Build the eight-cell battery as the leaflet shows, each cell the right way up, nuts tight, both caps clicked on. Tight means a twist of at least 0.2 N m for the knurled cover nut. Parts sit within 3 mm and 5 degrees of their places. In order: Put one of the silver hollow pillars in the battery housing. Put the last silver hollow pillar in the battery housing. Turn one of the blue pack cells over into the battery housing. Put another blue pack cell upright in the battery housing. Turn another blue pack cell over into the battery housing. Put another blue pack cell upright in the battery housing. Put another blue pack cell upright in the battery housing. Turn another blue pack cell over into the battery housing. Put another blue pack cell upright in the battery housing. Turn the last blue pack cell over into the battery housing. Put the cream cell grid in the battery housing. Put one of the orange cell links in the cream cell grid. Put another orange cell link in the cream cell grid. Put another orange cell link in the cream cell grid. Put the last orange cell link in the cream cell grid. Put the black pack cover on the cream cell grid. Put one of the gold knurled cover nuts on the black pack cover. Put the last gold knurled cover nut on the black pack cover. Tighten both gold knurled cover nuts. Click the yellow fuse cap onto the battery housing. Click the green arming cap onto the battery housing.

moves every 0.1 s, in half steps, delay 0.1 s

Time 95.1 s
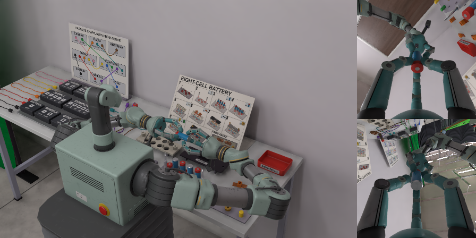C534 R502758608420500560458429443031t500477647i522513646m480511647e568749505 L491758615581500441515597520020t500519646i514492646m483491646e374768639

Rt500505500i496498500m505497500
R498498498t500503500i496498500m501500499
Rt500499500i496498500
Rt500504498i496498498m507496497
Rt500510495i490494494m515491493
Rt500514494i487492492m517490491
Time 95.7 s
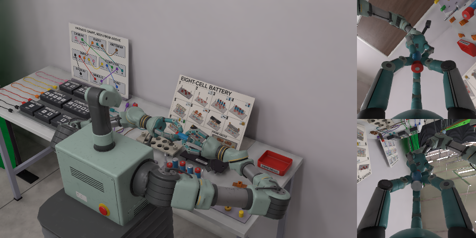C534 R501758608420500560458429443023t500481647i517510647m483510647e568749506 L491758615581500441515597520020t500519646i514492646m483491646e374768639

Rm516490492
Rt500512495i487493494 Lt500492496i491506495m510506495
L498498500t500501500i499500500m501500500
Rm515490492 Lt500502500i501499500m499499500
L498498500t500502500i502498500m498498500
R502498496 L492496503t500503500i503498500m497498500
R509496491 L481496510t500508500i509494500m493496500
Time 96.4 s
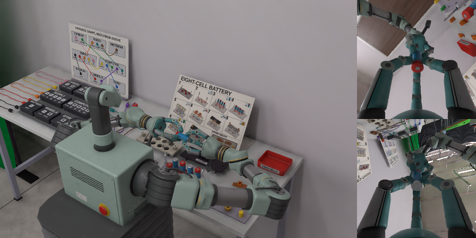C534 R502758608420500560458429444020t500483646i517510646m485509647e568749506 L491758615581500441515597520024t500521646i516491647m482490646e374768639

R518498484498500498500 L464500520506500505500t500513500i513492500m490494500
R525500477493500493500 L442506532515500514500t500510500i511494500
R523506476482500484500 L432512535525500525500t500505500
R510512481469500471500 L428518530538502538500
R497516490458502461500 L435524521547504547500
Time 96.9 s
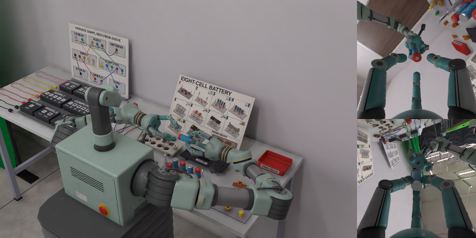C534 R505759605420505560456428446020t500483646i517510646m485509647e569745502 L484759620581509441509596527050t500534646i528484647m472484646e367762640

R488520499452504457500t500513494i485491492m516489491e509344549 L440528516553504552500e482428520
R484524502449506454500t500515493i483490490m518488489e494326572 L444532512555506554500e493408525
R481526506449506452500t500517492i481489489m520487488 L448534513555506554500
R479526506449508450500 L451534511554508556500
R477526508449510450500t500514493i485491492m517488490 L453536507552508556500
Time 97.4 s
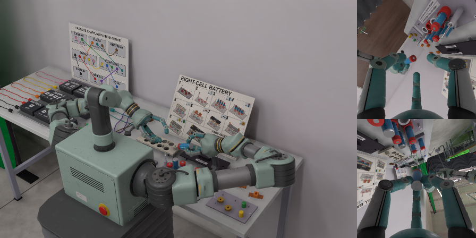C534 R503765605428545553435430470020t500483646i517510646m485509647e570716512 L471767624567554450480579558051t500534646i529484647m471484646e362743645

R475528509449510448500t500512494i488492493m514490492 L453538505552508556500
R473530509449512448500t500512495 L455540505552510558500
R471532511451512446500 L455544505550510558500
R470536513451514446500 L455548503550512560500
R468540515454514445500e310420636 L456558501546512557500
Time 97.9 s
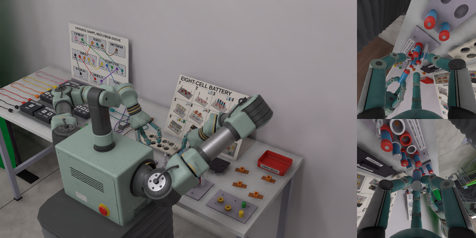C534 R498773607454582534412452497020t500482647i517509646m485508647e549679538 L461777626536590473460540583051t500534646i529484647m471484646e370730649

R464544514456514445500e317460627 L456568501542512555500
R460552516459514447500e333498617 L460570500534508542500
R460562516463514452500e353532609 L472560501521506526500
R464564514472510463500e390548589 L484540498
R473554507e437550562 L492520497
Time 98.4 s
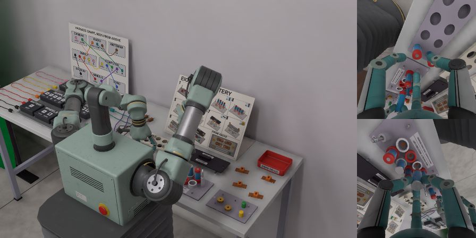C534 R492784609490599507402489516020t500482647i517509646m485508647e513670564 L452790628502600498459503591051t500534646i529484647m471484646e384725652

R486538502e476538534 L498508496502500502500
R494520497498502498500
hold
hold
L498496498
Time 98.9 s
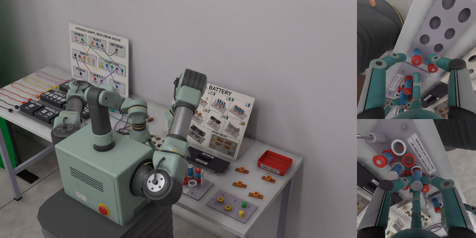C534 R489792611500600500402500519020t500482647i517509646m485508647e505676571 L451794628500600500460500592051t500534646i529484647m471484646e385726652

hold
hold
hold
R502496496
hold
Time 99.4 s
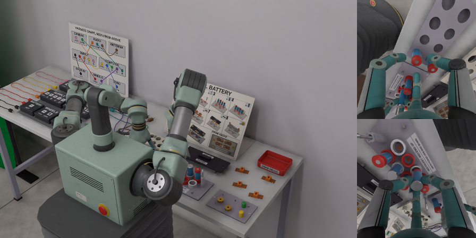C534 R489792611500600500402500519020t500482647i517509646m485508647e505676571 L450793628500600500460500592051t500534646i529484647m471484646e385726652

hold
Rt500513494i488493494m513490493
hold
hold
hold
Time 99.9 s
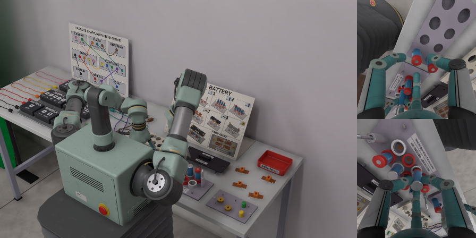C534 R489792611500600500402500519020t500482647i517510646m485508647e505676571 L450793628500600500460500592051t500534646i529484647m471484646e385726652

R502496496 L502498496
hold
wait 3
R500500496502500498500 L500508496t500495500i495502500m504502500
R500504498502500496500e499508506 L500520496
R498506498502500496500e499510508 L500530496i495502500m504502500
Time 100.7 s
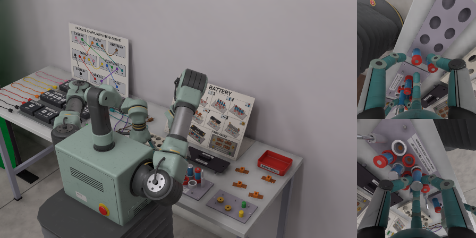C534 R489792611500600500402500519020t500482647i517510646m485508647e505676571 L451794628500600500460500592050t500533646i529484647m471484646e385726652

R498506498502500496500e501512508 L500532498t500496500i496503500m504502500
R498508498e503512506 L500522498t500496500i496503500m504502500
R500512498502500498500e505514507 Lt500496500i496503500m504502500
R500514496e509518509 L500502496t500496500i495503500m504502500
R500516496i489492494m514490492e509520509 Lt500496500i495502500m504502500
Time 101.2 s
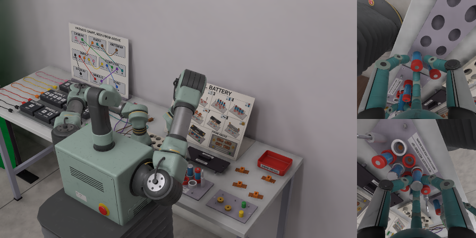C534 R489794611502600502402502519020t500482647i517510646m485508647e504677572 L451799628500600500460500592035t500526646i522488647m478487646e386730652

R500516496e511522509 Lt500496500i495502500m504502500
R500516498e511522509 Lt500496500i495503500m504502500
R500516498e511522509 Lt500496500i495503500m504502500
R500514498e509520509 Lt500501500i498502500m504502500
Re508514505 Lt500499500i498502499m501501500
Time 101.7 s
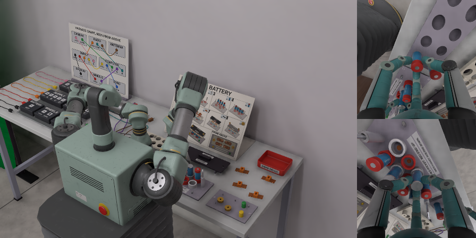C534 R489798611502600502402502519020t500482647i517510646m485508647e505680574 L451800627500600500460500592024t500521647i516490647m482490647e386730652

R500504496 Lt500493497i490506495m508505496
Rt500514493i488491494m514489492 Lt500486494i483510490m515509491
Rt500516492i486490492m516488490 Lt500483492i479512487m520511488
Rt500517491i484489491m518487488 Lt500488495i485508492m513507493
Rt500518491m519486488 Lt500489495i486508492
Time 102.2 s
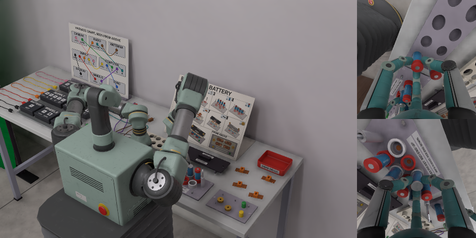C534 R489799611502600502402502519020t500483646i517510646m485508647e506681574 L451800627500600500460500592020t500520646i514492647m484491646e386730652

Ri483488490 L500496498
Rt500517491m519487488 Li486509492
hold
Rt500513494i487491494m515490492
R500500496t500505498i495497498m505496498
R500498496t500499500i501500500m499500500e512510501
Rt500498500i502501500m498501500e514510502
R500498496t500497500i503501500m497501500 L500496498
R500486496t500496500i503502500m497502500e517502496 L500486496
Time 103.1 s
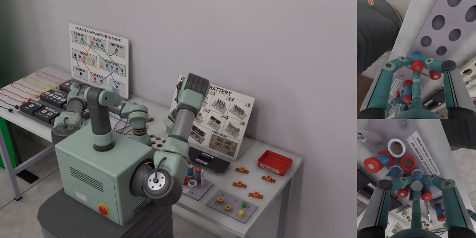C534 R489799611502600502402502519025t500480647i519511646m483510647e507682574 L451799628500600500460500592020t500520646i514491647m484491646e386730652

R501470494502498502500t500488500i511506500m488507499e532496485 L500472496
R511444487507496511500t500488500m488508500e577484458 L505446494
R529426477516494522500i507504501m491506500e625480425 L515424490500502500500
R550422465526490535500e669486387 L539410478500504500500t500488495i485510491m513508493
R567428455537486546500 L564406465500506500500t500486494i483511490m515509492
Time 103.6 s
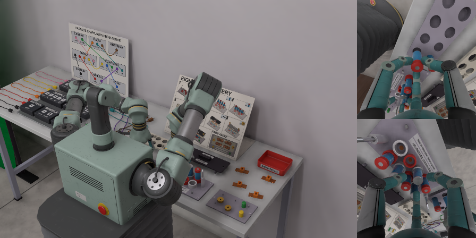C534 R491790609495600507402494517050t500467647i529516646m472517647e517679568 L452791627500600500460500592020t500520646i514491647m484491646e386726652

R576436450543484553500 L585410455t500485493i481512488m517510490
R578444448546484557500 L596416450500506500500t500484492m518511489
R576448448548484557500 L602424449
R576452448548486556500 L604430447500506500500
R578454448551486554500 L607438443
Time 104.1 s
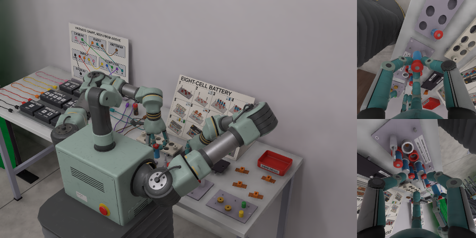C534 R505778601457585532410456498050t500467647i529516647m471517647e556687534 L470774618500600500464500593020t500519646i514492647m484491646e405716651

R580456450553488554500 L609448441500506500500
R582458450553490552500 L609474441
R582458450555490552500 L607504445500506498500
R580458450555492552500 L583550459
R575458454557494552500 L555588472
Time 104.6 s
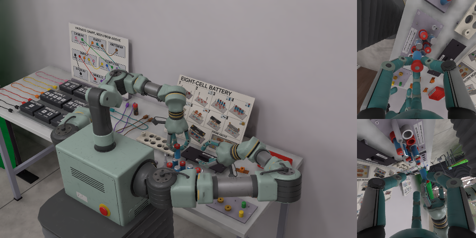C534 R521768591429548552433432471050t500467647i529516647m471517647e572721495 L492768607500600500467500594020t500519646i514492647m484491646e429710644

R571456457555496550500 L526608487
R564456463551496546500 L509610493i481513487
R547460475539498534500 L500588498
R528468487526500523500 L498562498
R511478495515500514500 L498532500
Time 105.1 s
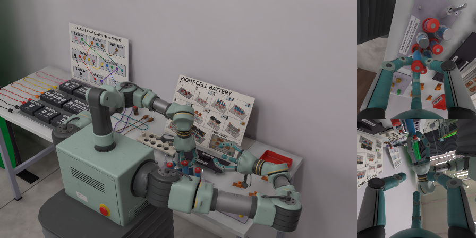C534 R534760583419506559456429445050t500467647i529516647m471517647e570737482 L498789604500600500468500595020t500519646i514492646m484491646e437723641

hold
hold
hold
hold
hold
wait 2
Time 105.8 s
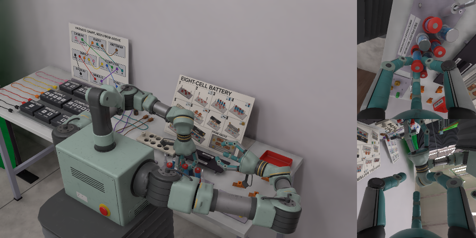C534 R535758583419499559459429442050t500467647i529516647m471517647e569739482 L498792604500600500468500595020t500519646i514492646m484491646e437726641

hold
R494498501 L494498499
R492498503 L494498501
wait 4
L498500498500500502500
L498502498
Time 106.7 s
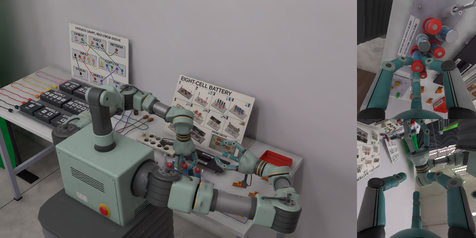C534 R534758584419499559459429442050t500467647i529516647m471517647e570739482 L497792604500600500468500595020t500519646i514492646m484491646e437726641

L496504498502500502500
L496506498502500502500
L496508498
L498510498
L498514498
